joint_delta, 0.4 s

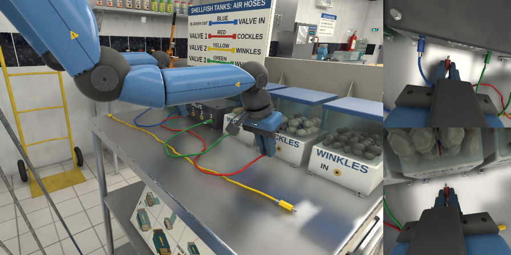R joints 16 21 72 3 -69 -17, 637 -365 41, 41 -7 -91, 0 -100 8, 13. L joints -18 23 70 0 -69 19, 639 39 41, 39 -12 -91, 0 -99 13, 13. Torso joints 802. Base. Camera 101 -689 324, 59 73 -35, 79 -62 3

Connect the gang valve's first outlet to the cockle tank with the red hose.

R497528458496513508487 L503529456495512497487
